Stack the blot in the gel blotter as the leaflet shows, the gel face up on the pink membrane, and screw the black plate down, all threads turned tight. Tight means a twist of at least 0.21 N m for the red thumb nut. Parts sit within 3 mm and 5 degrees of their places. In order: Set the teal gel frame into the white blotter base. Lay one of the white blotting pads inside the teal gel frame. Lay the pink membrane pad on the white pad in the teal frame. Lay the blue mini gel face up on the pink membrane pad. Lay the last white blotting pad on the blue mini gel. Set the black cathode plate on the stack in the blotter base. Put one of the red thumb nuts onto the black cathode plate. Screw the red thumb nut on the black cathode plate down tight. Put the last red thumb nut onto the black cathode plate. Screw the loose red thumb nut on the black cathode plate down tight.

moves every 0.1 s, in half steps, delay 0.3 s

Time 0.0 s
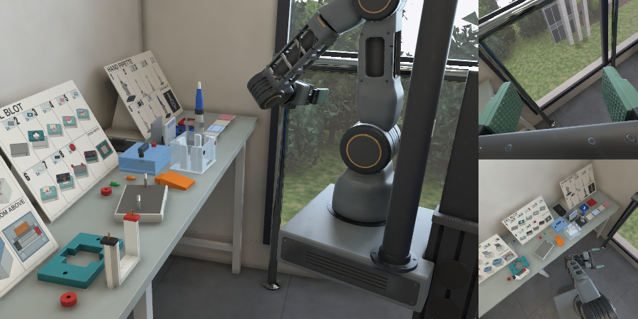C522 R550578569566515573572512432094e570512501

hold
B501500497
B503500490
B507500479
B510500468
R499500502 B513499458
R502500501 B516499450
B519499443
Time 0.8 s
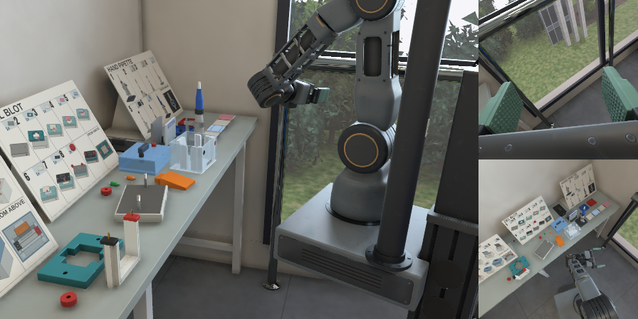C522 R551578571569515571570512429094e569512502

B520499437
B522499430
B524498425
B526498422
B526498421
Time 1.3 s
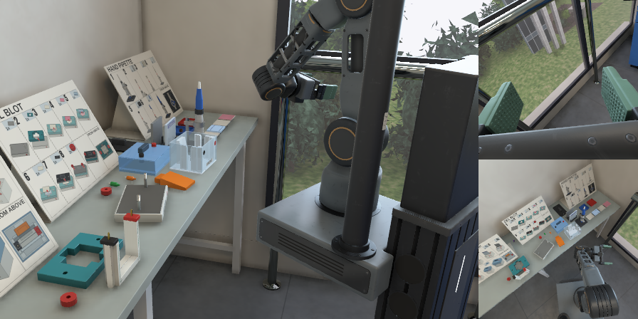C522 R562578583583515555553512416094e565512511

B526498422
B525498421
R502500501 B525498423
B524498426
B522498432
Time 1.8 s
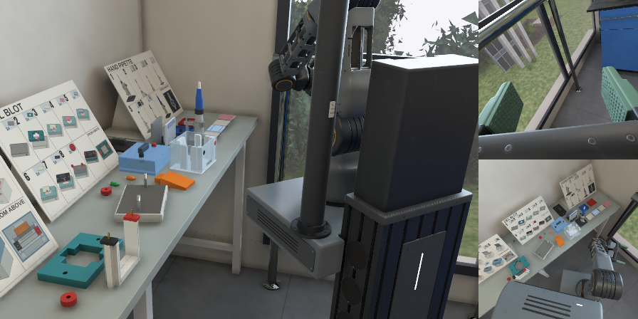C522 R582578597596515525523512404094e562512529

B520498439
B518499445
R499500502 B516499453
B513499461
B510499470
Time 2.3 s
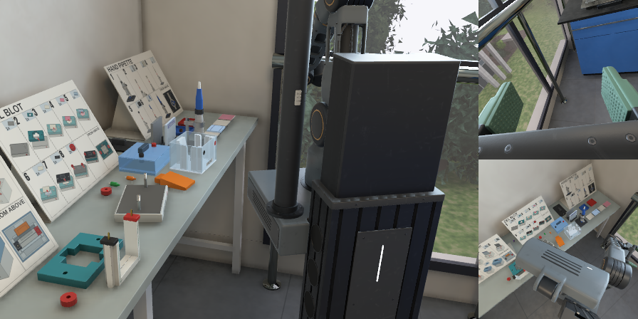C522 R599578602599515502500512401094e563512539

R498500499 B506499480
B503499490
B501499500
B503499509
B505500518
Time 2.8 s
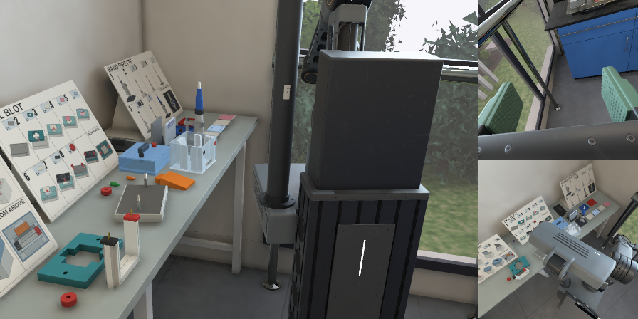C522 R607578603598515490489512401094e565512546

B508500528
B510500536
R497500501 B512500544
B514500551
B516500558
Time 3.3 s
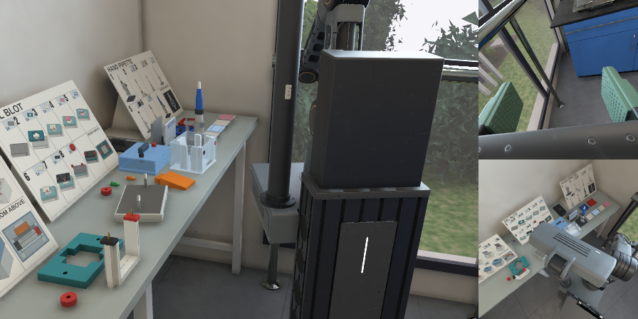C522 R602578608599515496494512401094e563512548

B518501565
B520501572
B521501577
B522501580
B523502584
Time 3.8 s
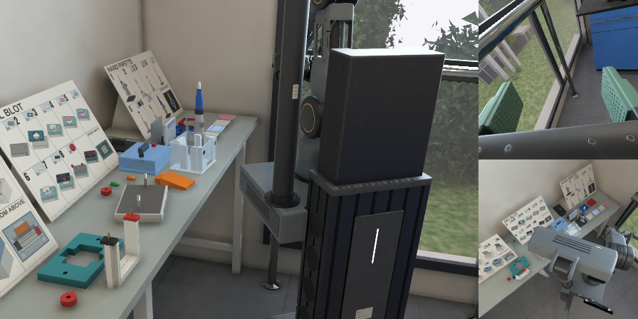C522 R583578622598515516514512402094e558512555

B524502587
B525502588
B525502588
B524502588
B524502586
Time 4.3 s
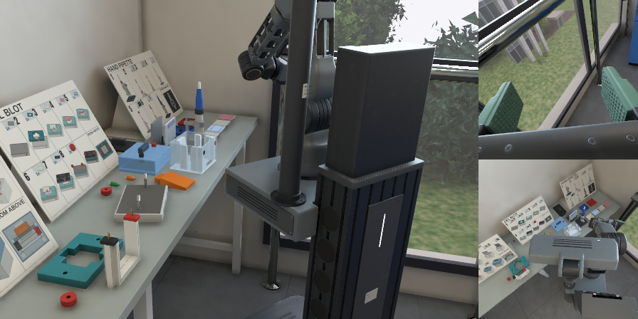C522 R552578635589515544542512410094e547512563

B523502582
B523502579
B522502575
B520502569
B518502563
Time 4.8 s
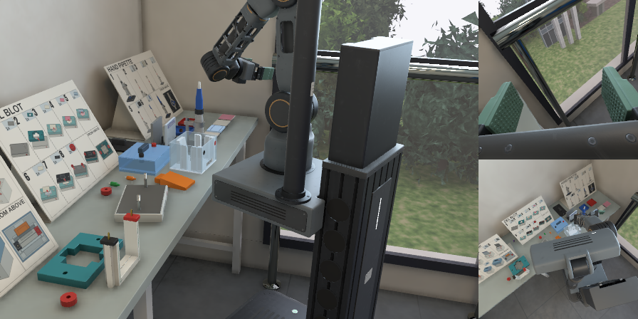C522 R517578638571515569568512427094e534512568

B516502556
B514502548
B512501540
B510501532
B508501525
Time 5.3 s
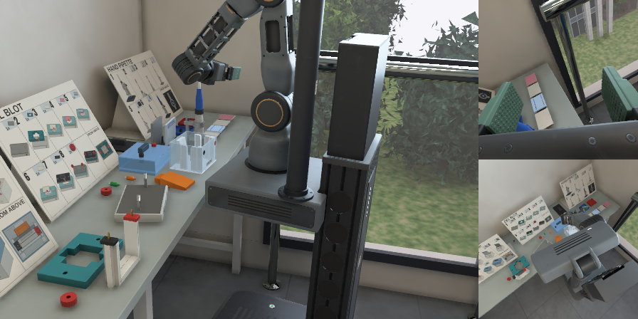C522 R489578632553515584583512446094e522512569

B505501517
R502500501 B502501508
hold
hold
hold
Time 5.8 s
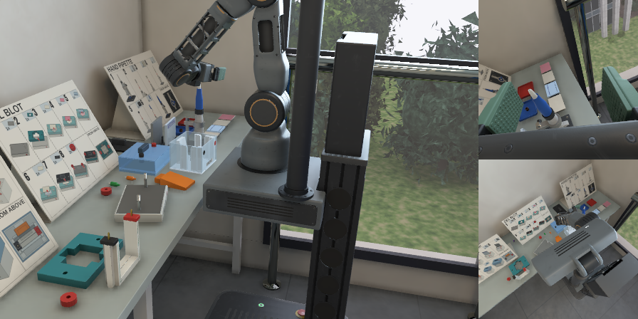C522 R478578628544514589588512454094e517512569

R493504483498500504474 B500500500
R484510464495502506500
R474522439491504514500
R466536422485506522500
R464548412479506530500
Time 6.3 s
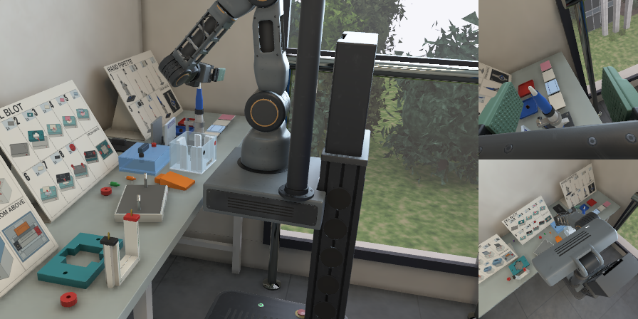C522 R477579626544516588588513454094e516512568

R462554407472506535500
R461558404466508544500
R461558404461510550500
R461554406456510550500
R461552406454512551500
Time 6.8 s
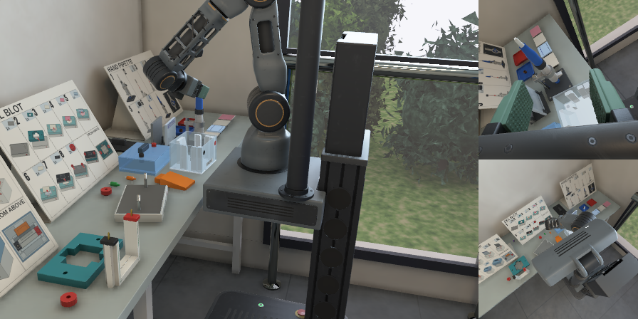C522 R468590603541542581581525446068e512512567

R460548408452514550500
R459544405453516548500
R457542400453522544500
R458542398452524537500
R457540395457526526500
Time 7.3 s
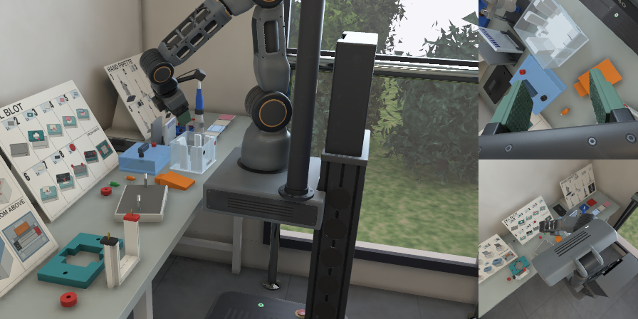C522 R458604578519584552559532426068e516512566

R459538396464528516500
R459538396471530501500
R461536400478532490500
R463536401486532482500
R463536401492530474500
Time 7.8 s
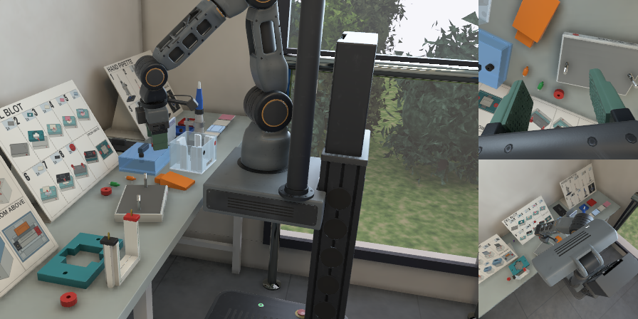C522 R447615550505599515532513406068e511513564

R462534402497528470500
R464534403499528469500
R464534403499526471500
R461534404499526473500
R459536405500524478500
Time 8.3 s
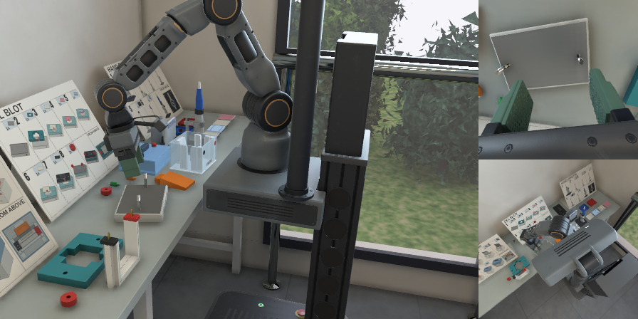C522 R437624523528596504505503400068e487522552

R458536402497522483500
R458538407494520488500
R463536416494518495500
R471530440495514497500
R479522461496508500500
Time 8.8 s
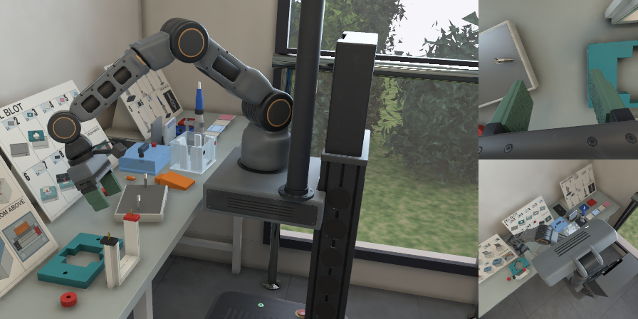C522 R427634497548588495484503401068e468543537

R489512481496504500500
hold
hold
R499500502
R500504500
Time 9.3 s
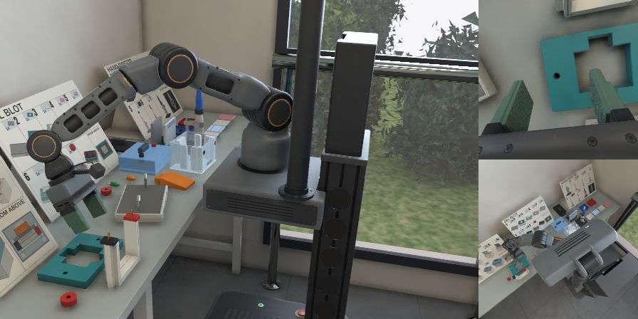C522 R422640485549586488476500403068e461556531

R507518499
R513532495503500499500
R514544493
R512548494501498498469
R508540497
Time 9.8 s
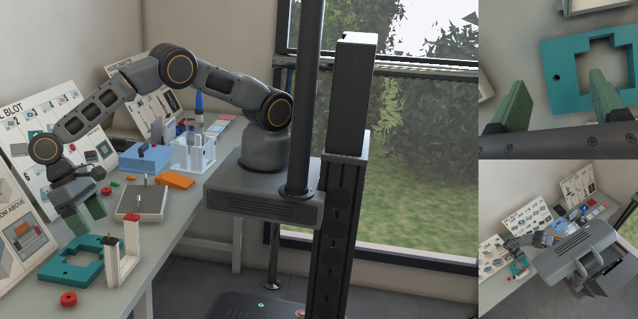C522 R423644485549586488476500403068e461558530

R503526499
R500512500
hold
hold
hold
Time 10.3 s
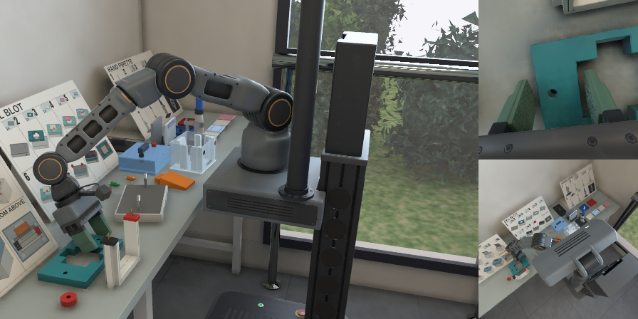C522 R425652484550586489477501403054e460562528

R500484500
R499466502
R491446505
R481430507
R472414513
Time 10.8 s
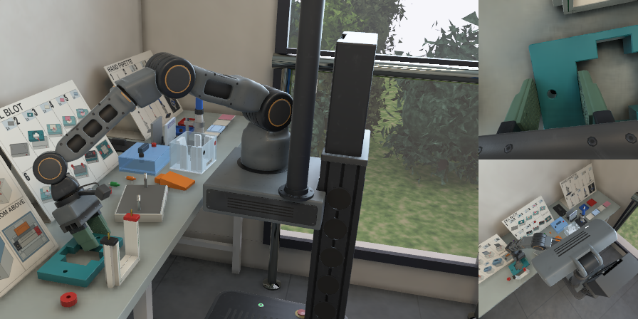C522 R425649484550586489477501403046e460561529

R469406523500492500500
R475416528500468500500
R484434528500444500500
R491448529500434500500
R494454531498432499500
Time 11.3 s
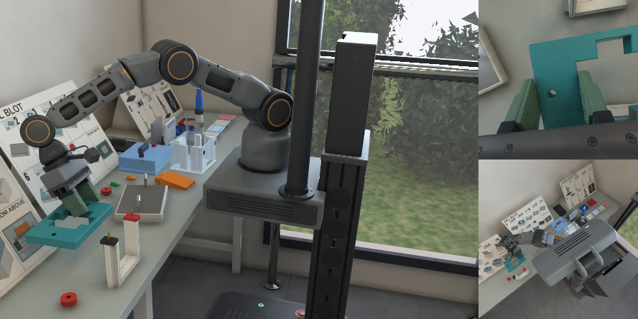C522 R418629488550586492482501402046e462555532

R498460532498432499500
R502464534500432500500
R505468536500432500500
R510474536498432499500
R511480536498432499500
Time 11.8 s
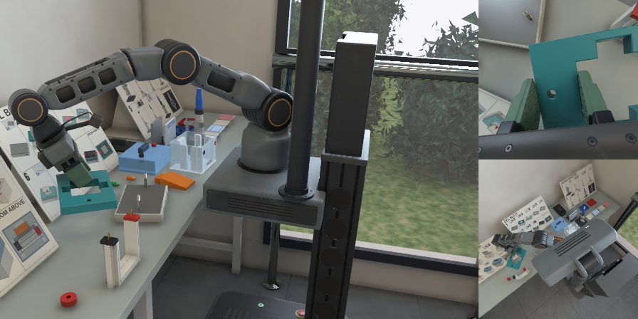C522 R416615497544586524548500412046e464553530

R511482536497432501500
R514486536497432501500
R517490535498432499500
R516494532500432500500
R517498530499432502500
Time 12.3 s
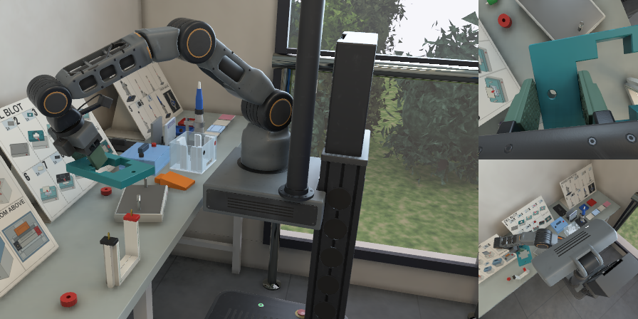C522 R419610506524587543588499453046e471542532

R518500528499434502500
R518502528500434500500
R519504529502432501500
R520506527502432501500
R521508526502434501500
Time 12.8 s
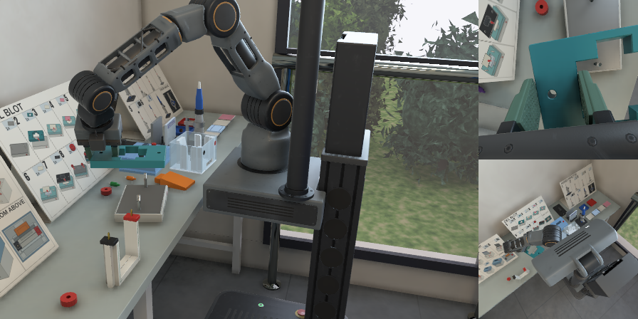C522 R423610515492588547599500516046e485528538

R521512526502434501500
R521514526502434501500
R522518524502434501500
R522524524502434501500
R522530524502434501500
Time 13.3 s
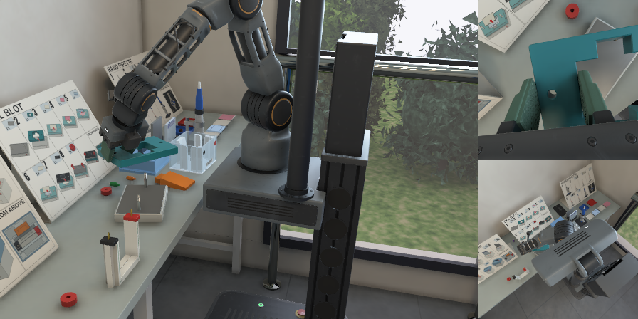C522 R429613523462587531564501577046e501517550

R517536519502436501500
R514540513503442499500
R510536507503456499500
R505528503502472501500
R502516501500486500500
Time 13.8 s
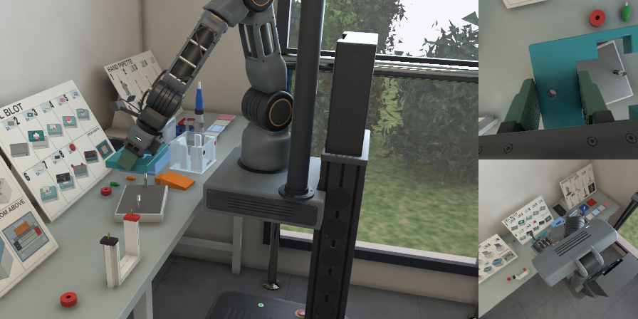C522 R433621528450587506513501599046e506514556

hold
hold
R500498500502500501500
hold
hold
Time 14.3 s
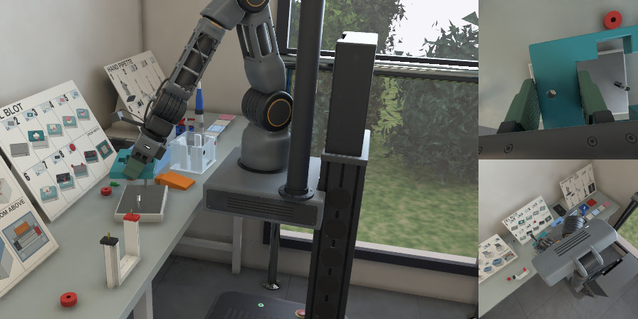C522 R434626529450587497495501600046e504515557

R508506488
R517514475
R522522464501502498500
R522526464
R515528474
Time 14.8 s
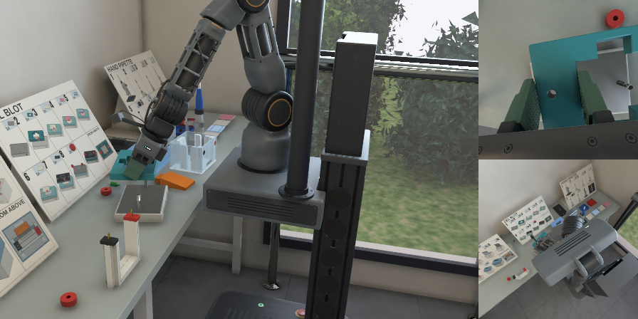C522 R436627527450587497494500600046e504515556

R509526486
R504524495
R503522499
R501524503
R499528502
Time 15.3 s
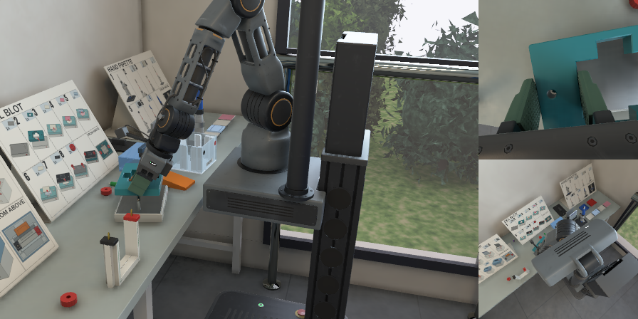C522 R439634520451587498495500600046e499518549

R500532500
R500530500
R500526500
R500520500
R502512501
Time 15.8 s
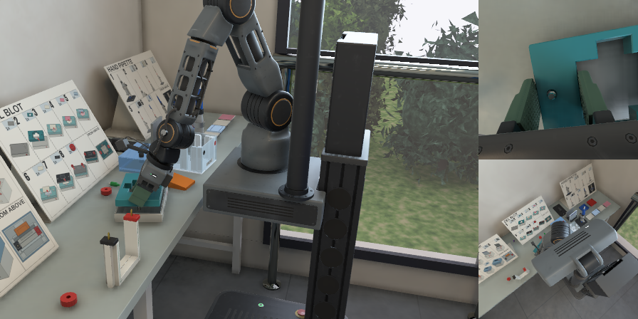C522 R439642520451587498495500600046e494521545

hold
hold
hold
R500502500500500500514
hold
R499500502
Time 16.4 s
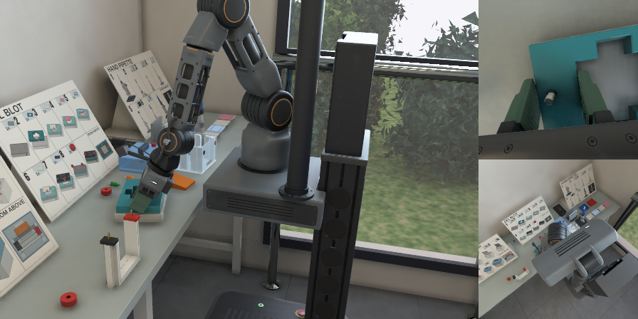C522 R440645520451587498495500600046e490523542

hold
hold
hold
hold
hold
R500484500
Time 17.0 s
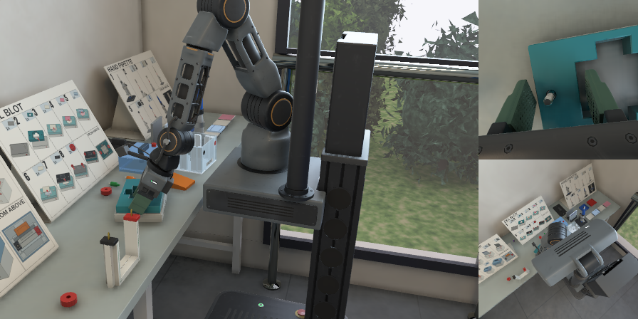C522 R440645520451587498495500600060e490523542

R499466502500500500513
R498450513
R496438527
R496426547499506497500
R497420563499512497500
R501424573497518496500
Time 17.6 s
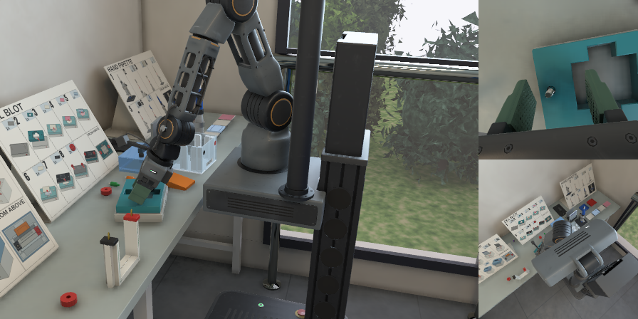C522 R439637522451587498495500600063e495520547

R504428580498524495500
R509432588500530491500
R513436595500534491500
R515440598500538491500
R518444602501540489500
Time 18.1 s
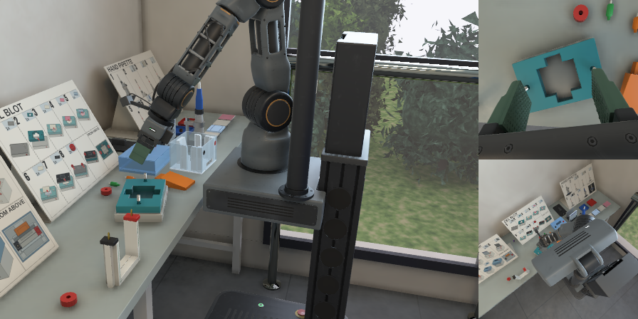C522 R439616540454589503511502599073e515512563

R520450602501542489500
R523456606502544490500
R524460609503544493500
R525464611505546494500
R526470612505548494500
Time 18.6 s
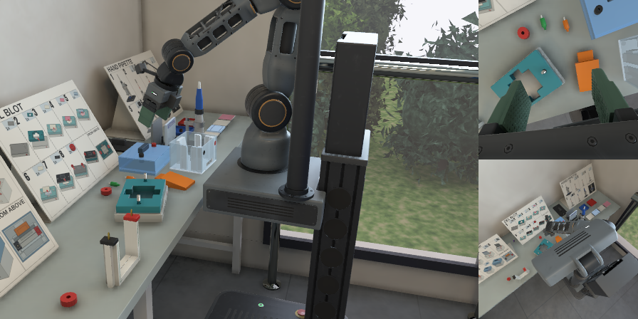C522 R444601567465592516546501589073e534513569

R528472613507548494500
R532476615506548496500
R533480613507548499500
R533484613507546499500
R533488613507546499500
